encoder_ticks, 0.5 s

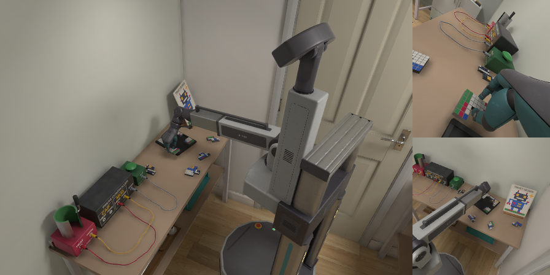R joints -7 82 166 38 -81 -91, 665 186 65, 0 0 -100, -3 100 0, 2, tips 15 32 121, 15 66 123, 7 33 71, -8 28 64, -17 31 57. Torso joints 703. Base. Camera -411 1045 1227, 53 -58 -62, -73 -68 1
1972,2983,166,2477,1125,1013,2,15,32,121,15,66,123,7,33,71,-8,28,64,-17,31,57,703,0,0,2048

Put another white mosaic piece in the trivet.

2023,2972,193,2470,1100,960,0,17,52,113,18,46,117,7,32,71,-8,28,63,-16,31,58,703,0,0,2048
